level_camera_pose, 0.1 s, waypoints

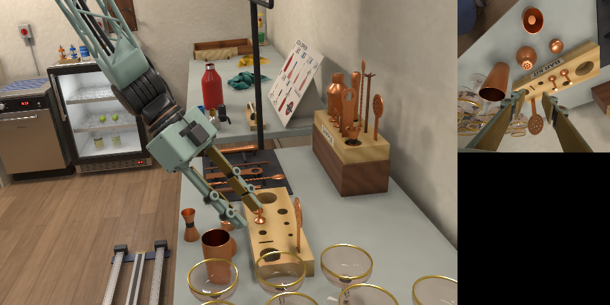R -9 493 749, 59 78 -23, 56 -18 81, 48. Camera 613, -4 43 90, 100 8 0
R498623437559578477556482581048

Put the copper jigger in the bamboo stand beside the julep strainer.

R483623446531593479585483550048
